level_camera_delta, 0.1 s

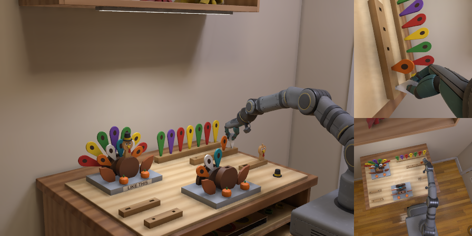R 254 500 1737, 17 89 42, -87 -7 50, 0, tips 15 40 102, 18 54 108, 3 49 106. Base. Camera 1464, 0 23 97, 100 -2 0

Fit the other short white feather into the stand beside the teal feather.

R499469495500500500501t501517490i499492498m501490495 B500500500
